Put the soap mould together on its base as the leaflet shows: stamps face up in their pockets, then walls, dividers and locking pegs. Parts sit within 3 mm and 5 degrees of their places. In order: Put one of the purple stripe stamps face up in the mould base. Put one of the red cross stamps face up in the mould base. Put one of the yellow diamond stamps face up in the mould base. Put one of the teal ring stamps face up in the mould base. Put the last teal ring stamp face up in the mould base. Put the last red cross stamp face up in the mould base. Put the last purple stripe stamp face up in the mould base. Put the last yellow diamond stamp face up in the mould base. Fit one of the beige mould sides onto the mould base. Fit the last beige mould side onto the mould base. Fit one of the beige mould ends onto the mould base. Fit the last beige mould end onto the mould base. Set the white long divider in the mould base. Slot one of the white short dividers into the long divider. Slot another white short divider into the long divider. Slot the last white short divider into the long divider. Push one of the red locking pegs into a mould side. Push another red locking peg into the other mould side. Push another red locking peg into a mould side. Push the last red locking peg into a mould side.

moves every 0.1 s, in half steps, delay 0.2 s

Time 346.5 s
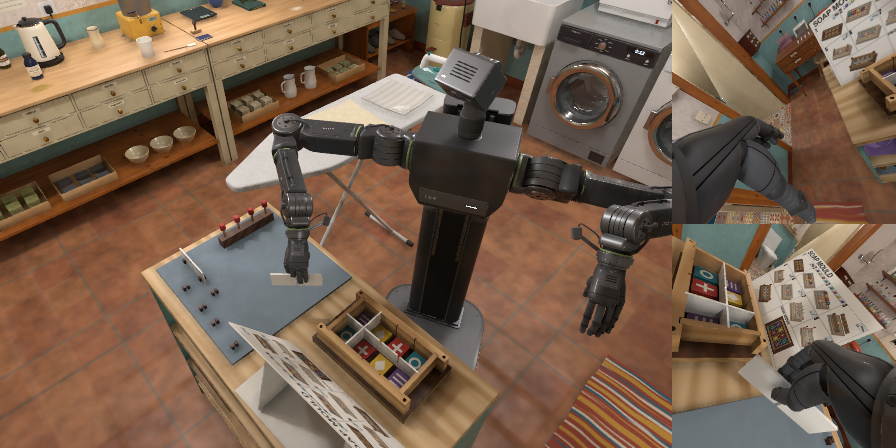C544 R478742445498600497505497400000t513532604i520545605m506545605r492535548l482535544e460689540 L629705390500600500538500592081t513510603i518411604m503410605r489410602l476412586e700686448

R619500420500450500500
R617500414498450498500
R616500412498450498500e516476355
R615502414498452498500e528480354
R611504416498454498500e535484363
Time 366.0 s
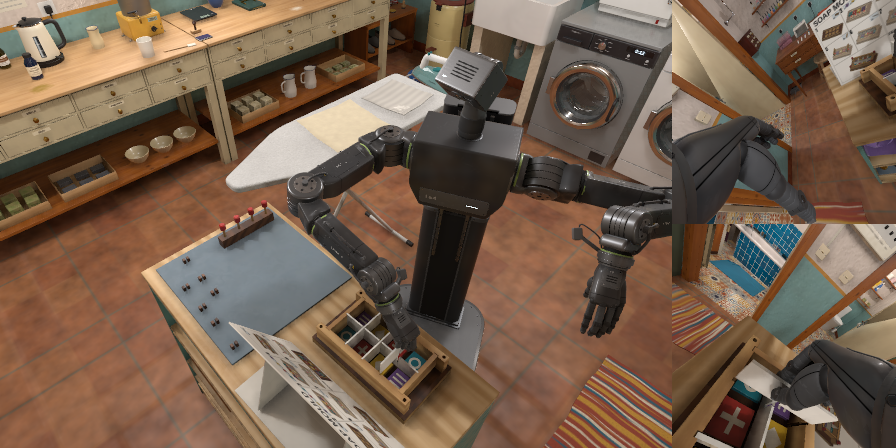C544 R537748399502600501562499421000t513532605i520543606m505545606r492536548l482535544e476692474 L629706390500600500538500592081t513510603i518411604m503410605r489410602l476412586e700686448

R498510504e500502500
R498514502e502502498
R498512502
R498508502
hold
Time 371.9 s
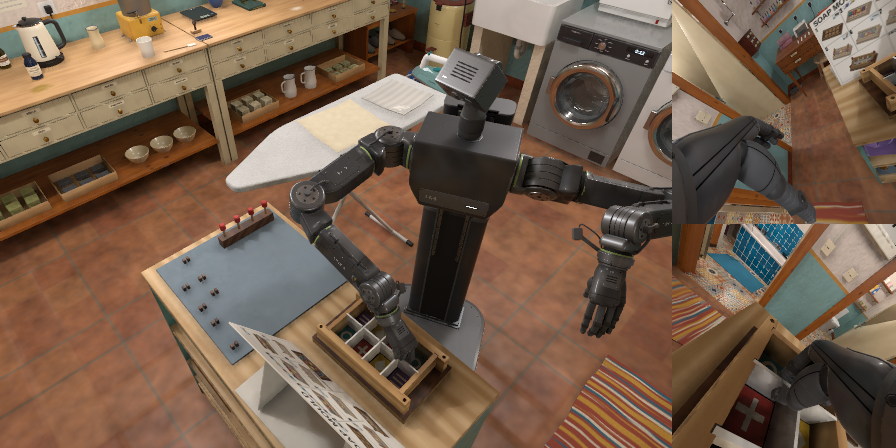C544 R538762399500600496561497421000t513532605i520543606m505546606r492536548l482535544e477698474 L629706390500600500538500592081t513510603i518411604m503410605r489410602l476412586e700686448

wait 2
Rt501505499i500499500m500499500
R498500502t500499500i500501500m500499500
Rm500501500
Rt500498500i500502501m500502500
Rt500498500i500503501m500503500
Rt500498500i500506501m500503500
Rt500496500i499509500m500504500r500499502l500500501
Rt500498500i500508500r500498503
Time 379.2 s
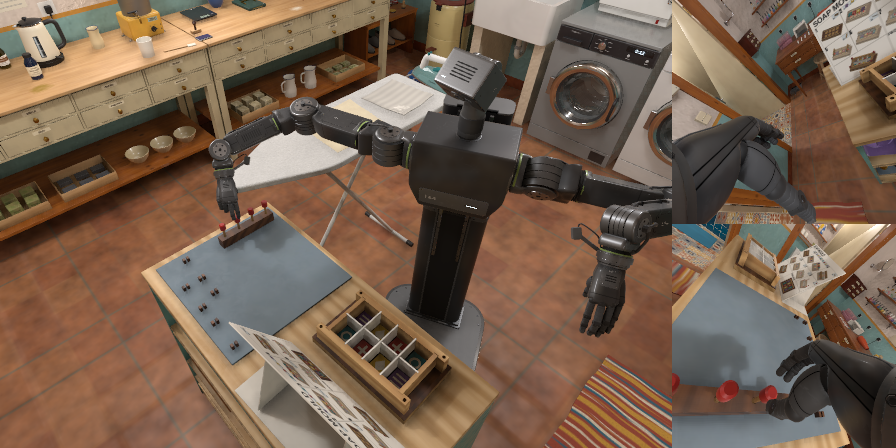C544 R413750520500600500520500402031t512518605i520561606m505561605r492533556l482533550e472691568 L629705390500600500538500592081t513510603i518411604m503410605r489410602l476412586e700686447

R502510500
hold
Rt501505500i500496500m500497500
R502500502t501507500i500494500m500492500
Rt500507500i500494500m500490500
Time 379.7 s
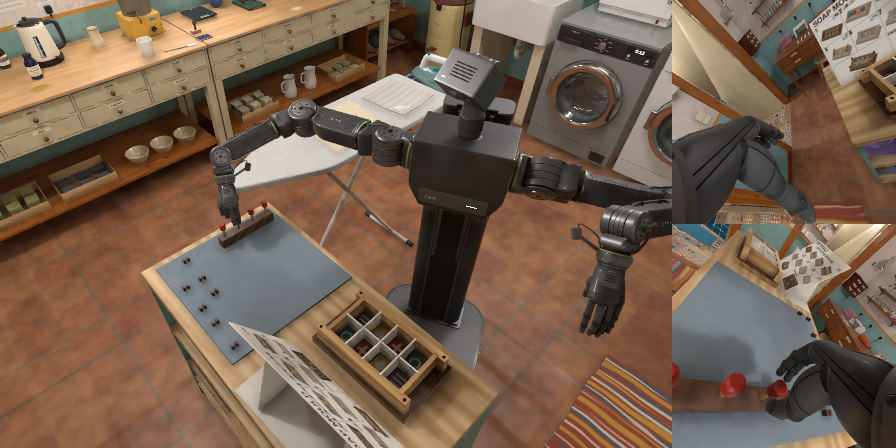C544 R413754520500600500520500402031t512518605i520561606m505561605r492533556l482533550e472691568 L629705390500600500538500592081t513510603i518411604m503410605r489410602l476412586e700686447

Rt500506500i500494500m500495500
Rt500502500i500498500m500499500
Rt500506498i500497499m500498499r500501499l500500499
Rt500506498r500500498l501500498
Rt500508498i500495499m500495499r500500497
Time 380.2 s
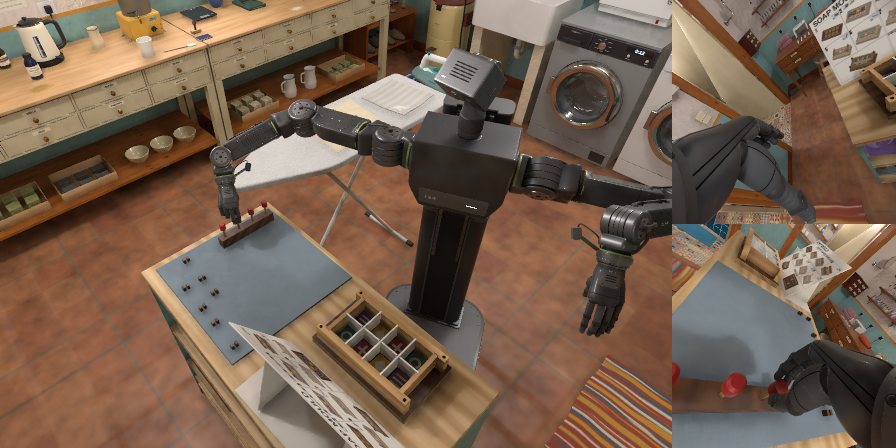C544 R413754520500600500520500402016t513525605i520554606m505554605r492533556l482533550e472691568 L629705390500600500538500592081t513510603i518411604m503410605r489410602l476412586e700686447

Rm500495498l501500498
Ri499496499r500500498l500500498
Rr500500498l500500498
Rt501508498r500500498l500500498
Rr500500498
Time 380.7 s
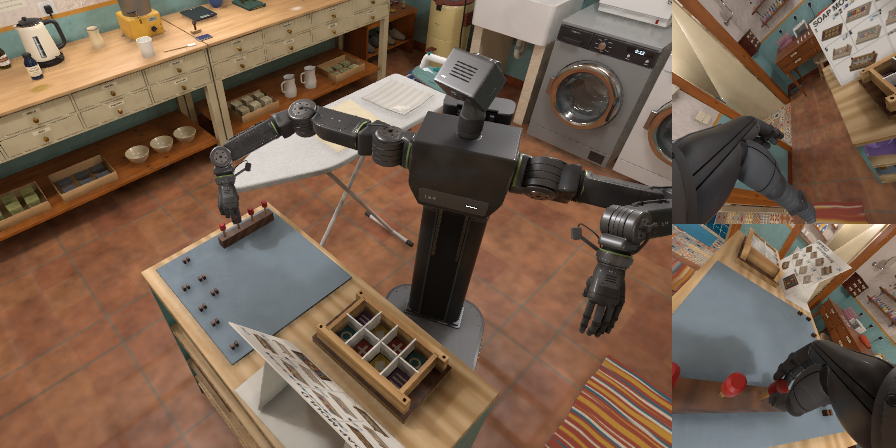C544 R413754520500600500520500402014t512526605i520552605m506553605r492533552l482533547e472691568 L629705390500600500538500592081t513510603i518411604m503410605r489410602l476412586e700686447

Rr500501498l500501499
Rt501509498l500501499
R502494502l500501499
R502486500t501509497r500501499l500501499
R502476500l500501499
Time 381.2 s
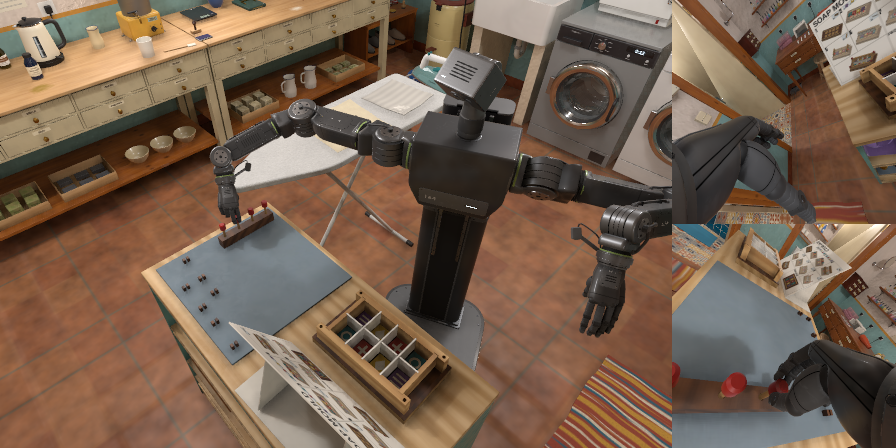C544 R413754520500600500520500402014t513526605i520552605m506553605r492534549l482534545e472691568 L629705390500600500538500592081t513510603i518411604m503410605r489410602l476412586e700686447

R502464500i499496499m499495499r500501499l500501499
R502456502r499501499
R502452502m500495498r499501499l500500499
R502456502t500509498r500501499
R502464502
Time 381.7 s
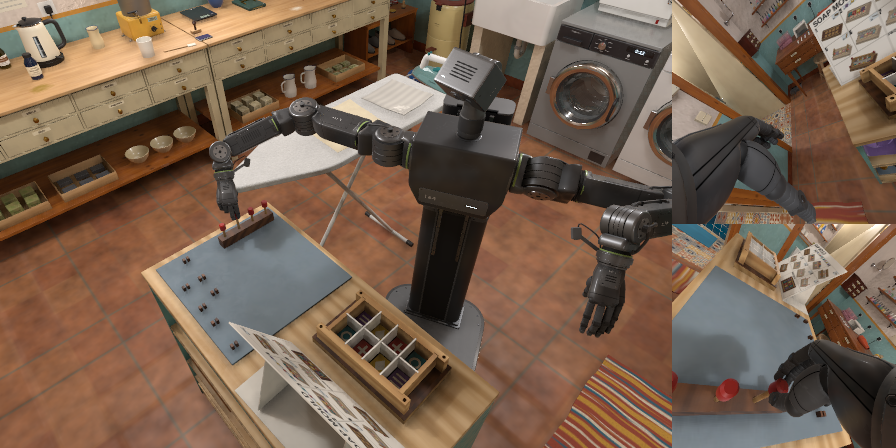C544 R413747520500600500520500402014t513526604i520552605m505553605r491536548l482535543e473690569 L629705390500600500538500592081t513510603i518411604m503410605r489410602l476412586e700686447

R502476502
hold
hold
hold
hold
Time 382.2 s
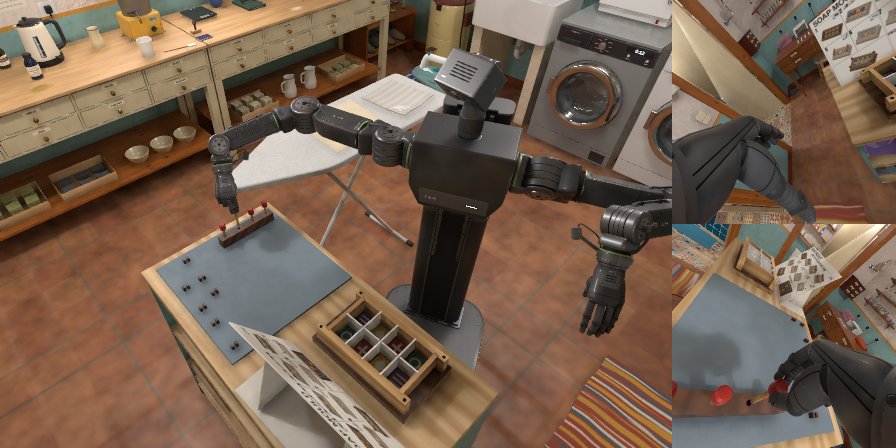C544 R413743520500600500520500402014t513526605i520552605m506553605r492536547l482535543e473689570 L629705390500600500538500592081t513510603i518411604m503410605r489410602l476412586e700686447

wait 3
R514478493
R527462482e513484515
R555454460e522476527
R580458443e526474532
R603470425500498500500
R615480416
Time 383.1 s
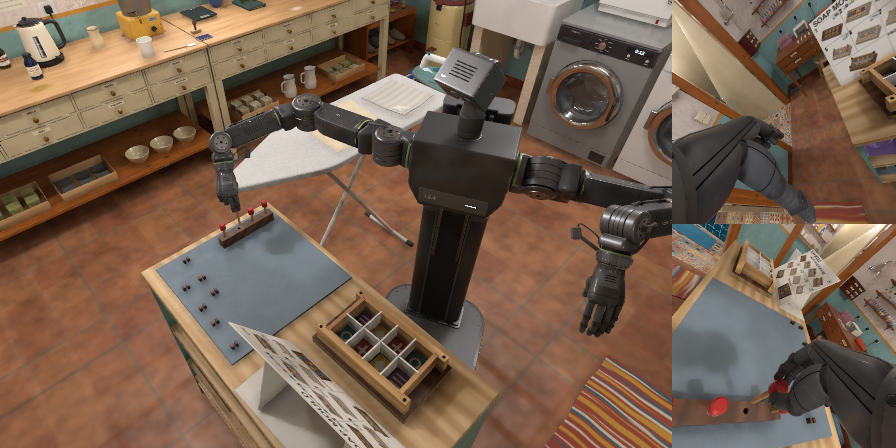C544 R418738516500600500520500402014t513526605i520552605m506553605r492536547l482535543e476686573 L629705390500600500538500592081t513510603i518411604m503410605r489410602l476412586e700686448

R622488412498498498500
R624494412
R624496410498498498500
R624498410
R624500410498498498500
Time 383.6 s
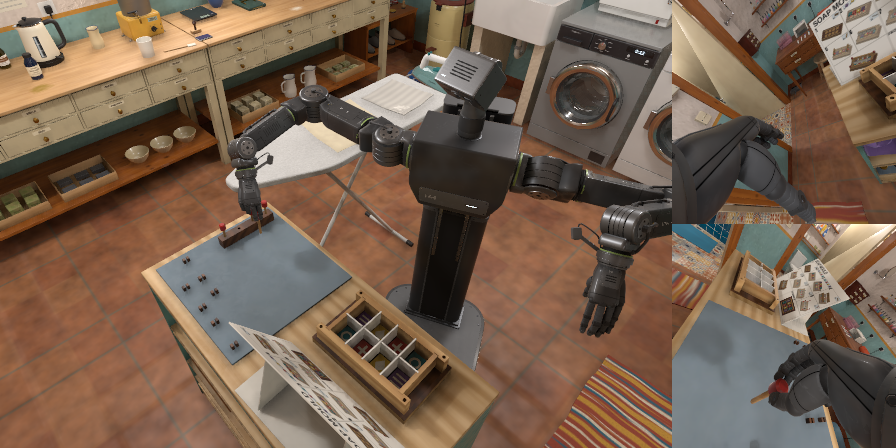C544 R440735499500600501521501402014t513526605i520552605m506553605r492536547l482535543e480683577 L629705390500600500538500592081t513510603i518411604m503410605r489410602l476412586e700685448

R624500410
R626500409496496496500
R626498409
R626498409
R624498412498498498500e449520429
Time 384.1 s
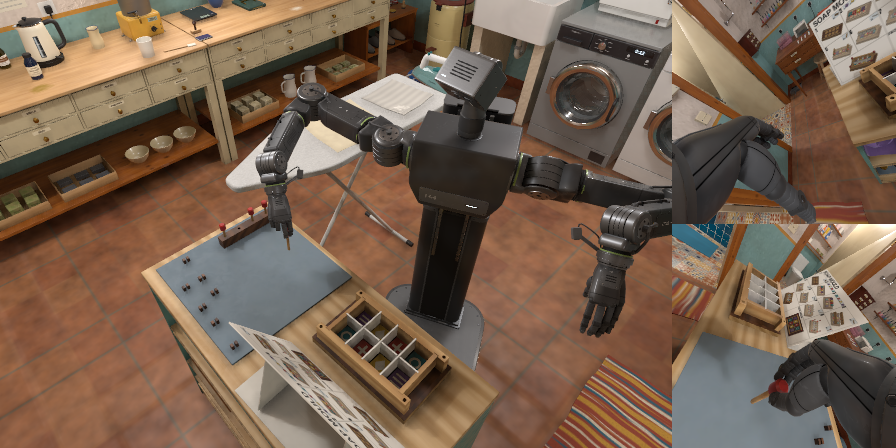C544 R464735481500600500522500403014t513526605i520552605m506553605r492536547l482535543e476680572 L629705390500600500538500592081t513510603i518411604m503410605r489410602l476412586e700685448

R624500410
R622498412498498498500
R618498412
R613498418
R601498427
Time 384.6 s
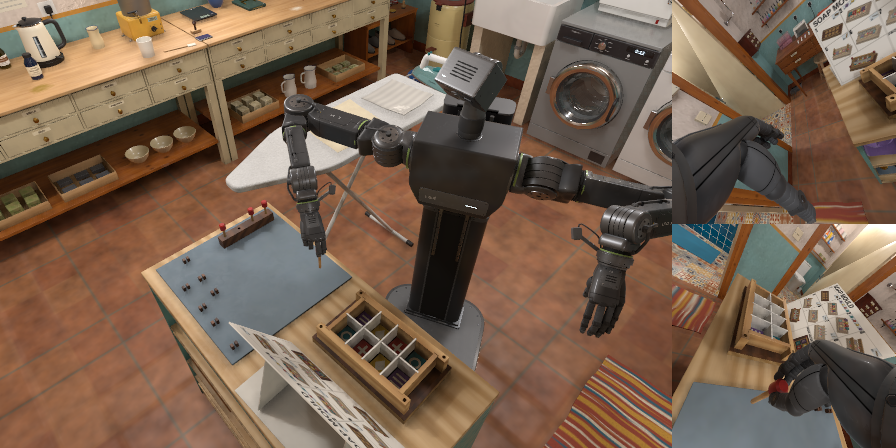C544 R488735462501600500524500403014t513526605i520552605m506553605r492536547l482535543e465686555 L629705390500600500538500592081t513510603i518411604m503410605r489410602l476412586e700686447

R588498440
R565502456
R546506471498498498500
R525506484
hold
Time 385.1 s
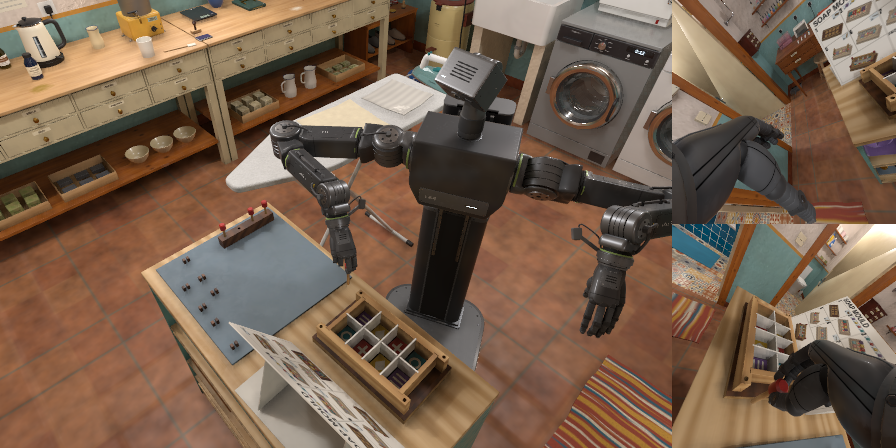C544 R506735449501600500524499403014t513526605i520552605m506553605r492536547l482535543e459693534 L629706390500600500538500592081t513510603i518411604m503410605r489410602l476412586e700686448

R504500500498500500500
hold
hold
hold
hold
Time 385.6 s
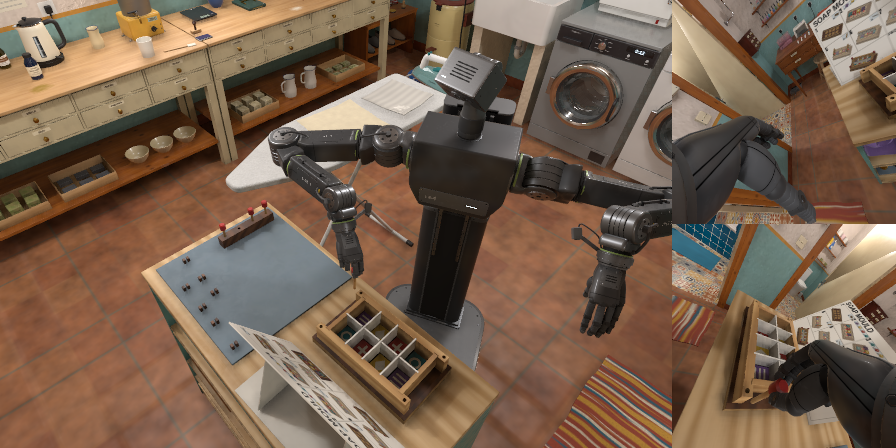C544 R508736447502600499525498403014t513526605i520552605m506553605r492536547l482535543e459694533 L629706390500600500538500592081t513510603i518411604m503410605r489410602l476412586e700686448

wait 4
R498500502t499509497i500496499
hold
hold
hold
R508498497
R518498495
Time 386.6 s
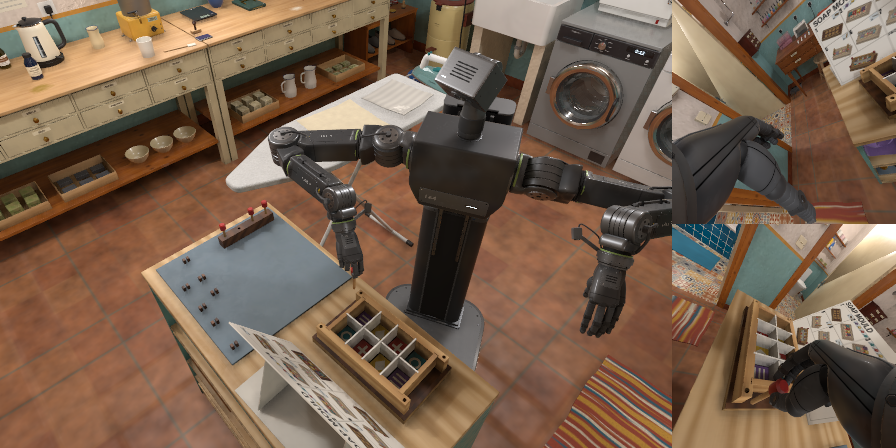C544 R508736447502600499525498403014t512526604i520552605m506553605r492536547l482535543e459694533 L629706390500600500538500592081t513510603i518411604m503410605r489410602l476412586e700686448

R525498490
R527500490
R522502493
R512504497
R506506500500498500500t501509498m499494498
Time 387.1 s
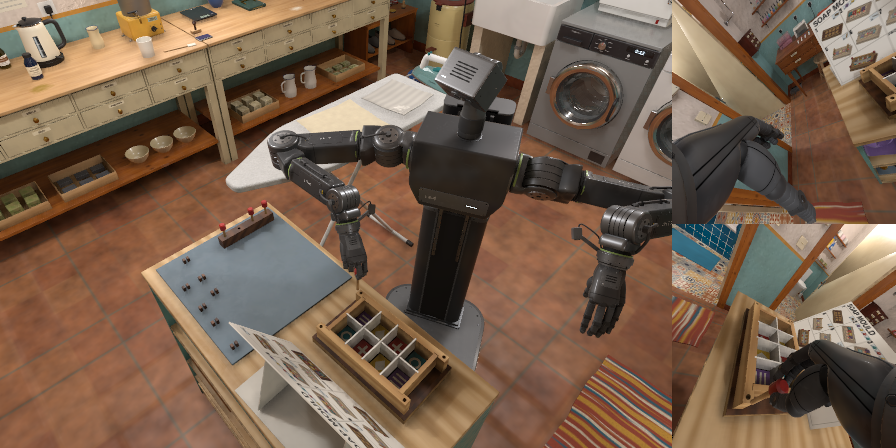C544 R511736446501600499525499403014t512526604i520552605m506553605r492536547l482535543e458696528 L629706390500600500538500592081t513510603i518411604m503410605r489410602l476412586e700686448

hold
R500504502
R500504502
R500508502
R500512502
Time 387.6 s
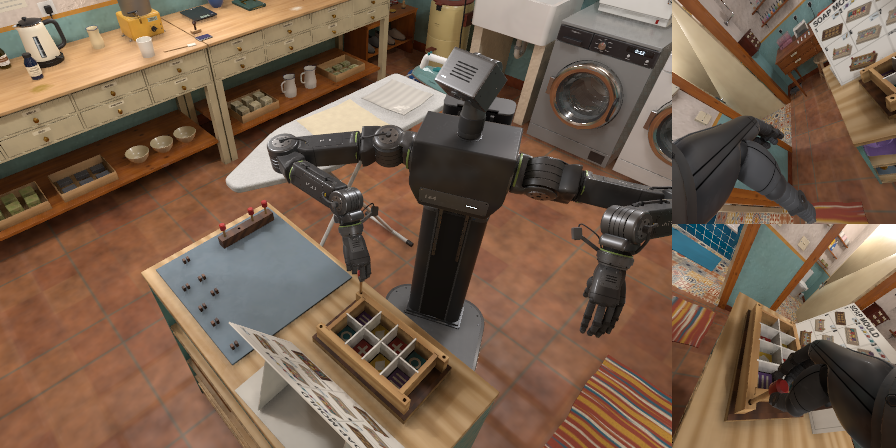C544 R512737445501600499525499403013t512526605i520552605m505553605r492536547l482535543e458696527 L629705390500600500538500592081t513510603i518411604m503410605r489410602l476412586e700686448

hold
R500508502
hold
hold
hold
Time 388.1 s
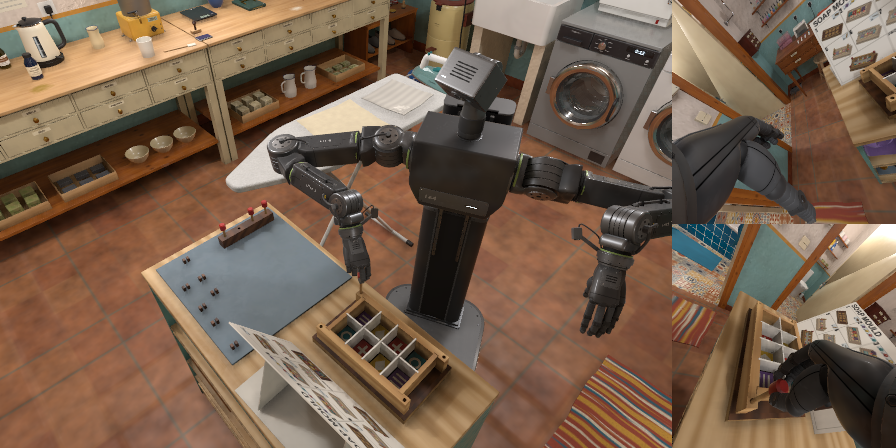C544 R512739445501600499525499403013t512526605i520552605m505553605r492536547l482535543e458697527 L629706390500600500538500592081t513510603i518411604m503410605r489410602l476412586e700686448

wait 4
R500514502
R500528502e500502500
R500542502t502509497
R500546502
R500548504
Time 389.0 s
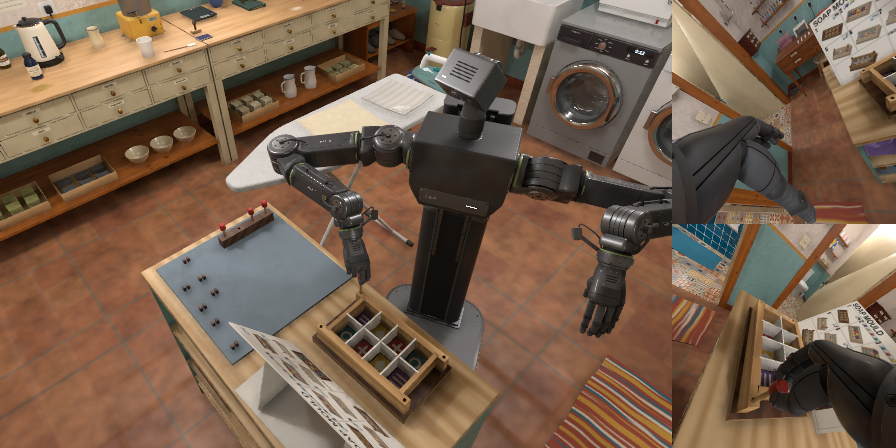C544 R512742445501600499525499403013t512526605i520552605m505553605r492536547l482535543e458697527 L629705390500600500538500592081t513510603i518411604m503410605r489410602l476412586e700686448

R500546504
R500544502
R500542502
R500536502
R500528502
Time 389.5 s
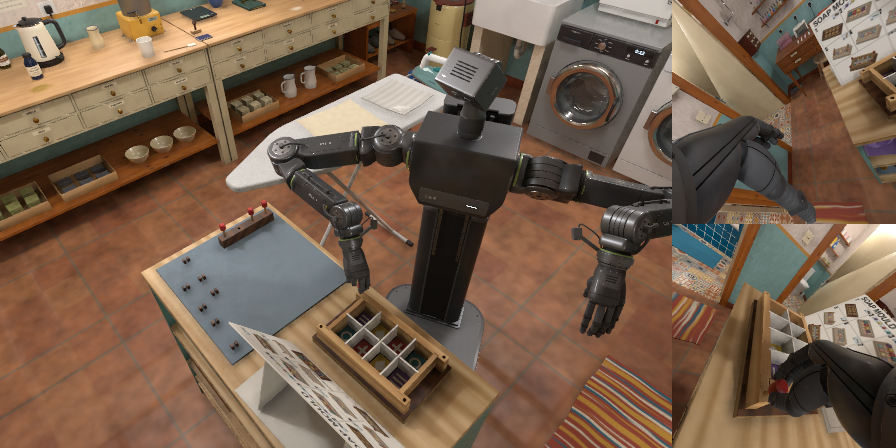C544 R512751445501600499525499403013t514526604i520552605m505552605r492536547l482535543e459700527 L629706390500600500538500592081t513510603i518411604m503410605r489410602l476412586e700686448

hold
Rt499509498
hold
hold
hold
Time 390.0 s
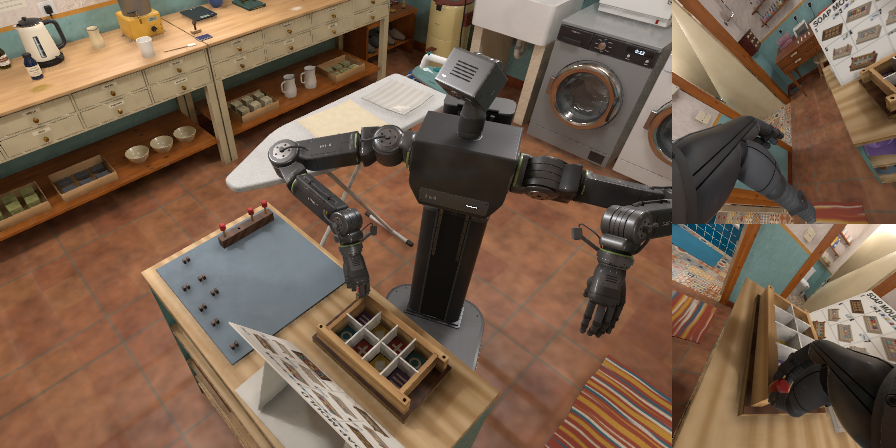C544 R512755445501600499526498403013t513526604i520552605m505552605r492536547l482535543e459701527 L629705390500600500538500592081t513510603i518411604m503410605r489410602l476412586e700686448

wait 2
R500502502t500505499i499498499m500498499
R500500502t500500499i500499500m500499500
Rt500499500i500501500m500501500
R498494504t500499500i500502500m500502500
R494462506t500498500i500503500m500503500
R485430511t500501500i500501500m500501500
R456420529500502502500t500495500i500506500m500505500r500499501l500500501
R421430549t500494500i500507500m500506500l501498502
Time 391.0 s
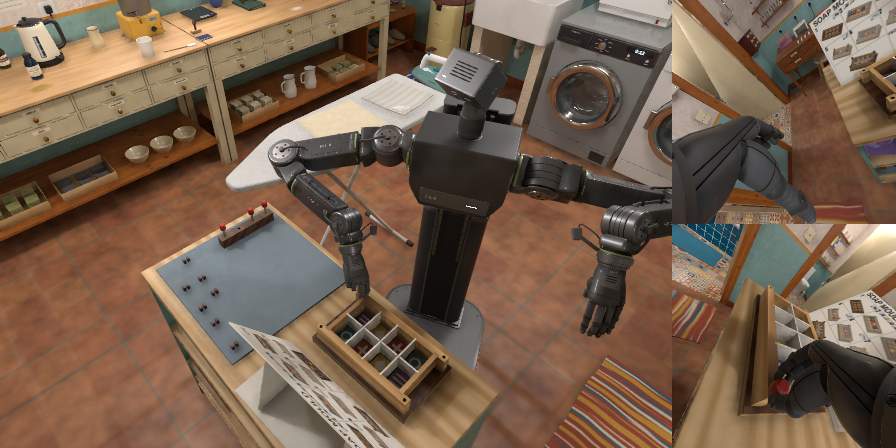C544 R512752445501600499525499403018t513524605i520555605m505555605r492536547l482535543e459700528 L629706390500600500538500592081t513510603i518411604m503410605r489410602l476412586e700686448

R392454565i500506500r500497503l501498504
R379472574m501503500r500499505l500499503
R373486577500502500500
R371492577r500500503l500500501e544454613
R371496577l500500501
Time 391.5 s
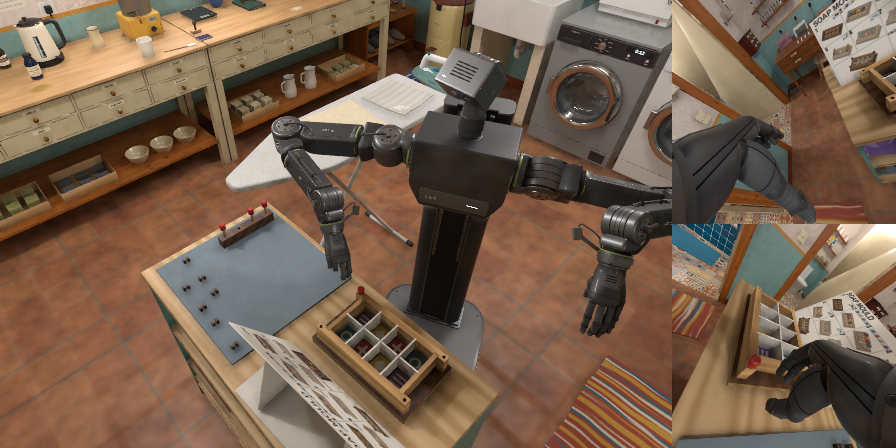C544 R495742456501600499525499403031t513518605i520561605m505561605r492534552l482533547e463687550 L629705390500600500538500592081t513510603i518411604m503410605r489410602l476412586e700686448

R371498577500502500500r500500502l500500501
R371498579l500500501
R369498579500502500500l500500501
R371498579500502502500l501500502
R371498579r500500501
